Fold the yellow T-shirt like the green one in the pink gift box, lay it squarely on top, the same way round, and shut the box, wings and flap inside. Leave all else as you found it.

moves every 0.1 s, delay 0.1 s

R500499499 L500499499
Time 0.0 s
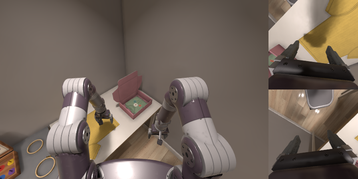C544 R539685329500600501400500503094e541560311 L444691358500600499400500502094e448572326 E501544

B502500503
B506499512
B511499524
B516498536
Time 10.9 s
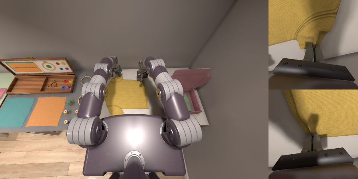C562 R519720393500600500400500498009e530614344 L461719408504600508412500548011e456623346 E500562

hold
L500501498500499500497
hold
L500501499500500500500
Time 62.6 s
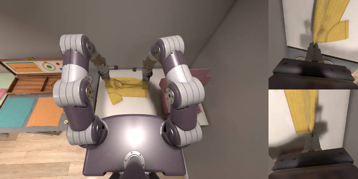C562 R522687373497599513498487599003e532571329 L447685374499599513502513401004e450569330 E500562

R500499491 L500500489
hold
hold
hold
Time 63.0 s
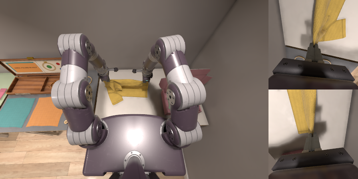C562 R522687371497599513498487599003e532570329 L447685371499599513502513401004e450568329 E500562

L501499499
R501499499
R501499499501500500500
hold
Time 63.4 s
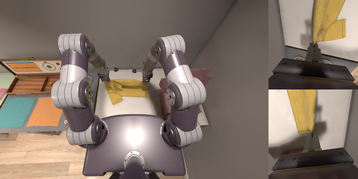C562 R522687371497599513498487599003e532570328 L447685371499599513502513401004e450568329 E500562

hold
hold
hold
hold
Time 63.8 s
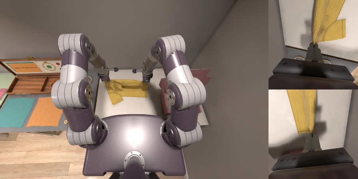C562 R522687371497599513498487599003e532570328 L447685371499599513502513401004e450568329 E500562

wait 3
R500504496503501501500 L500504496503500500500
R500508492505501502500 L500508493506501500500
R500508488507501503500 L500510490507501501500
R499507486507502503500 L499509488507502501500
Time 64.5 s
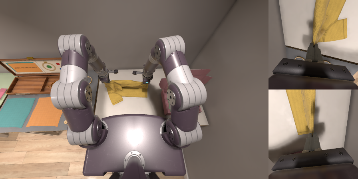C562 R522690368495598520499480598003e532571328 L447689369499598519501519402004e450569329 E500562

R499506483507502503500 L499508485508502501500
R500504480507501503500 L499505481508501501500
R499502478507501503500 L499502477507501501500
R499501476506501503500 L499501475507501502500
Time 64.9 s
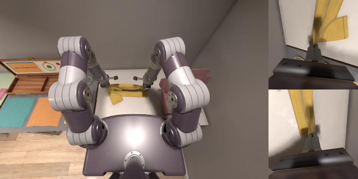C562 R521692361492595530502470595003e531571325 L446691362498595530499530405004e449570327 E500562

R499501476506501503500 L499500475507501502500
R500501476505501503500 L499499476506501501500
R500503476505501503500 L499500476506501501500
R499504477505501503500 L499501475506501502500
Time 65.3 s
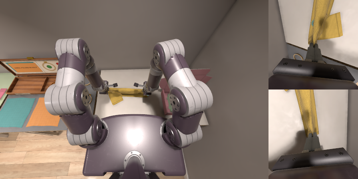C562 R521693351488592537505463593003e529571323 L446692352497592539497539408004e448570324 E500562

R499506478504501504500 L499502476505501502500
R500507479503501504500 L499505477504501502500
R500510480503501503500 L500508479504501501500
R499511483503500502500 L500510482503501501500
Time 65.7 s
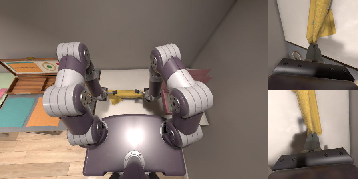C562 R520697343485589542508458591003e527576323 L445694342496589545494545411004e447574324 E500562

R499511485502500502500 L499512485502500501500
R500511487502500502500 L499513487502500501500
R500511489 L500512489
R501509491 L500510491501500500500
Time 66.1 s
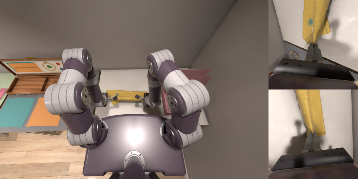C562 R520702337483588545509456589003e525584324 L445700337495588548493547412004e447582326 E500562

R501504495
hold
L501499499
hold
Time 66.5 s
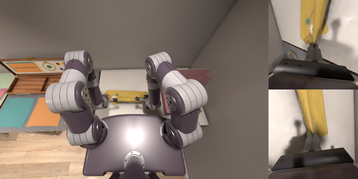C562 R520703336483588545509456589003e524585324 L445701336495588548494547412004e446584327 E500562

hold
hold
R500500499
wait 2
R501499500
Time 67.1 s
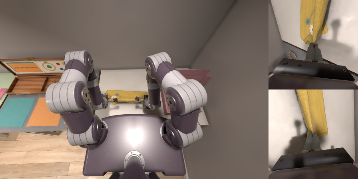C562 R520703336483588545509456589003e524585324 L445701336495588548494547412004e446584327 E500562

hold
hold
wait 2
R500502496 L500503497
R500505493 L500506494499500500500
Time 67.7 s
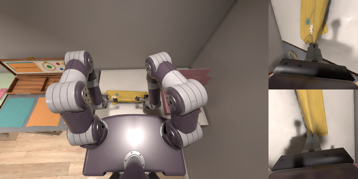C562 R520703336483588545509456589003e524586324 L445701336495588548494547412004e446585327 E500562

R500507492499500500500 L500509492498499500500
R500508491498499500500 L500510491497500500500
R501510490498499500500 L500512491498500501500
R501511490498500500500 L500513491498500500500
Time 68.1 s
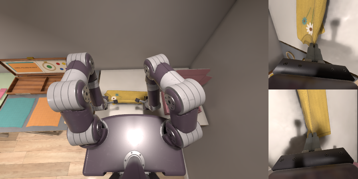C562 R520707333483589543508458590003e523590324 L445705333495589545494545411004e446590328 E500562

R500512491498500500500 L500513492498500500500
R500512492498500500500 L500514493498500500500
R500512493 L500514493498500500500
R500511494499500500500 L500513495498500500500
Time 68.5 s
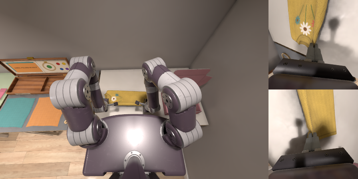C562 R520712330483590540508461592003e521596325 L445712330495590542494542409004e445596330 E500562

R500510496498500500500 L501511496
R501508496 L501509497499500500500
R501504498
L500501498
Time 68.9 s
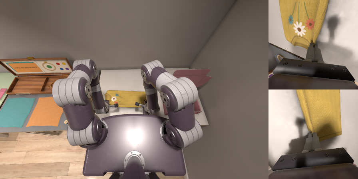C562 R520717328483591538508462592003e521599325 L445717329495591540494540409004e445600330 E500562

R500500499
hold
R501499499500500500537 L501498499500500500536
R501496497499499499500 L501496498
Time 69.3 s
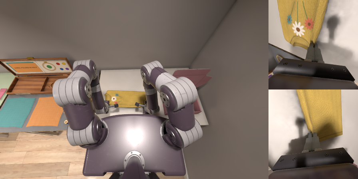C562 R520717328483591539508462592003e521599326 L445717329495591540494540409007e445600330 E500562

R502492495499498499500 L500493497499501501500
R502490495499497498500 L500492495498502501500
R501490495499496498500 L500492496498503501500
R500490497499494497500 L501492497498504502500
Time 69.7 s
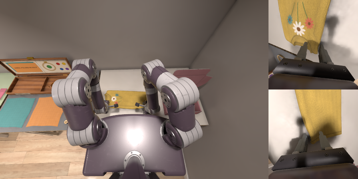C562 R520714327484592536504464593040e521595325 L445714327495592539492538408040e445597330 E500562

R500490498500492496500 L501491497497506502500
R499490500500489495500 L502491498497508502500
R498490501500487495500 L502491499496510503500
R497490502501485494500 L502491500496512504500
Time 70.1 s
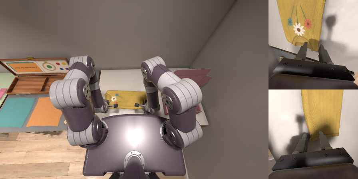C562 R520710327485593534489465593040e521589324 L445711327495593535482534408040e445591329 E500562

R497490503501483494500 L503491501495513504500
R496490505501482494500 L504490501495514504500
R496490506502483494500 L504490502495515503500
R495491506502483494500 L503491503495516503500
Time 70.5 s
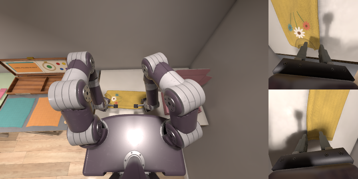C562 R518706329485594531464465586040e521583322 L446707327496596529462526411040e447585328 E500562

R495492505502484494500 L503492503495516504500
R495492506501485495500 L503492505495515503500
R495492507501486496500 L503492505496514503500
R495493508502487496500 L503492505496513503500
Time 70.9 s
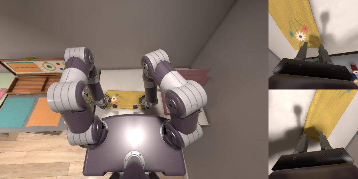C562 R516702331486594530442467575040e521579321 L447704330498597523441518421040e448579328 E500562

R496494507502488496500 L503493505497512502500
R496494507502489497500 L503494505497512502500
R495495508502490497500 L502494506497511502500
R495495508501491497500 L502494507498511502500
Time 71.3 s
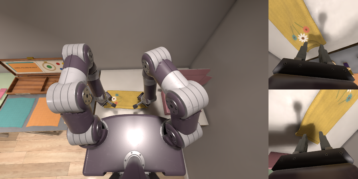C562 R514700335485594530428469562040e521576321 L448701332498598519427512433040e449575327 E500562

R495495508501491498500 L502494507498510501500
R496496508502492498500 L502495506498509501500
R496496508502492498500 L502495506499509501500
R496496508502493498500 L502495507499508501500
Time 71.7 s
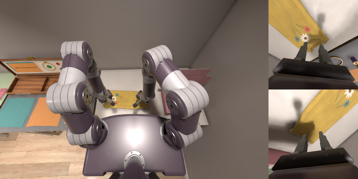C562 R512698339485594530420471552040e521574320 L449699335499599516418508444040e450573326 E500562

R496496508502493498500 L501495507499508501500
R496497507501493498500 L501495507499508501500
R496497506501494498500 L501495506499507501500
R498497504 L501497503499504501500
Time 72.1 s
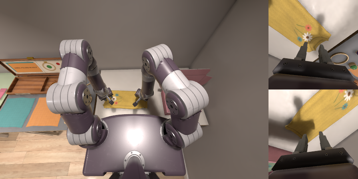C562 R510697342485594530414473542040e520573320 L449697338500599514411506454040e450571326 E500562

hold
L501499499
hold
hold
hold
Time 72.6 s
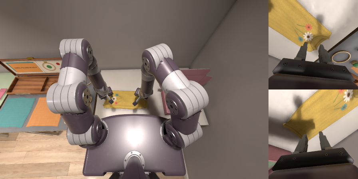C562 R510696343485594530413473541040e520573320 L449697339499599514410505456040e451571326 E500562

B497501496
B490506483
B480512465
B471518449
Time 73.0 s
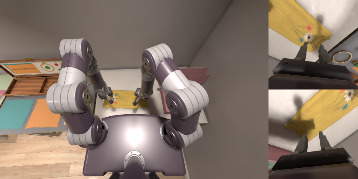C562 R509697342485594530413473541040e520573318 L449697338499599513410505456040e450571324 E500562

R498498496 B465522439
B462524435
B463523436
B468519444
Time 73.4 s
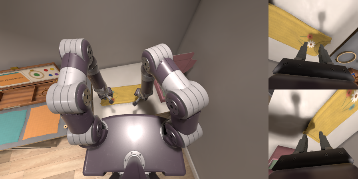C562 R509696343485594531413473541040e520573321 L449696339499599514410505456040e451571327 E500562

B477514458
L501500502 B486508475
hold
hold
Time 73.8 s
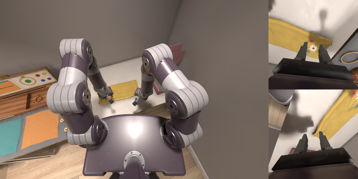C562 R510696344485594531413473541040e521573321 L450696340499599514410506456040e451571327 E500562

hold
hold
hold
hold
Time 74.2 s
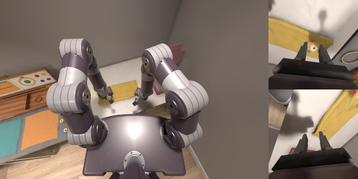C562 R509697343485594530413473541040e520573320 L449697339499599514410505456040e451571326 E500562

R496499499501498499511 L499499509500501500512
R492500499501495498500 L498500521
R488500499501493497500 L497500528499501500500
R485500498501492497500 L498500531499502500500
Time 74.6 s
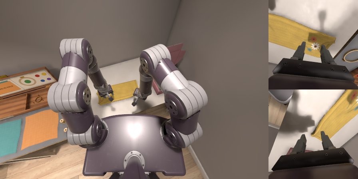C562 R506697343486594531410475535051e517573319 L449697346499599513410505457052e450572328 E500562

R482500498502491497500 L500501532499502500500
R478501498502491496500 L502502533499503501500
R475502499502490496500 L504503533499503501500
R473503499502489496500 L506503531499503500500
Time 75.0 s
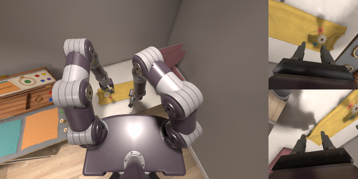C562 R497697342487594531405480522051e510575316 L449698361499599511408503461052e451575332 E500562

R470504500503488496500 L509505529499503500500
R470505500503488495500 L512506526499503500500
R471506501502488495500 L513507522499503501500
R472507502502488495500 L513508518500503501500
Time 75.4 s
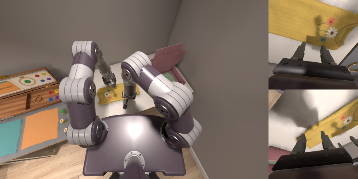C562 R484700343489594532401487505051e501578314 L453701372499600508407502464052e454582337 E500562

R474509502502488496500 L512510514500503500500
R476510502503488496500 L512510511499503500500
R480509504503489496500 L510510508499503500500
R485509504502490496500 L509510506499503500500
